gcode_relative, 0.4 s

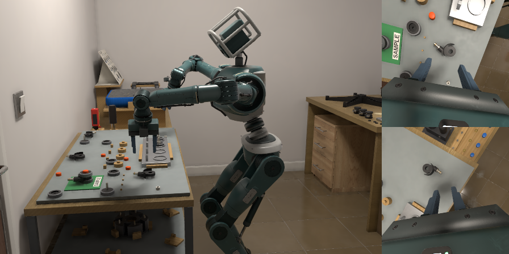R 371 -290 166, 29 -30 -91, -73 -68 -1, 30. L 487 413 143, 1 -25 -97, -100 -3 0, 66. Base. Camera 448 1873 585, -9 -97 -24, -99 10 -2

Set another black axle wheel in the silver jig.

T1 G91 G1 X-5.8 Y-22.7 Z5.7 A0.2 B0.7 C-2.4 S29.5
T2 G91 G1 X36.1 Y31.2 Z-12.3 A-4.9 B-0.5 C30.9 S65.7
